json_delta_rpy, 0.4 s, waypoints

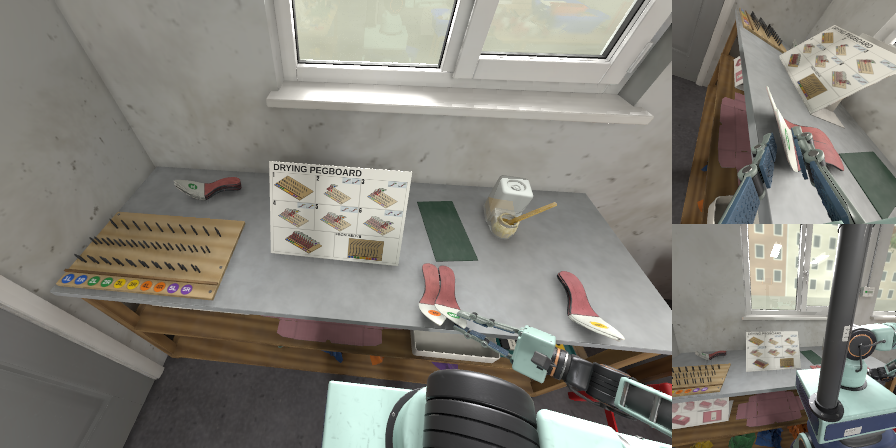R 312 -166 43, 51 80 -32, 65 -11 75, 25. Base. Head 6 49. Camera -2 143 757, 66 7 -75, 10 -99 0

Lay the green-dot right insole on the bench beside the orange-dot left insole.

{"arm": {"position": {"x": 7.2, "y": 9.5, "z": -4.2}, "rotation": {"roll": -0.2, "pitch": 0.1, "yaw": -0.1}}, "base": {"forward": -0.1, "left": -0.2, "turn_left": 0.0}, "head": {"pan": -0.2, "tilt": -0.1}}
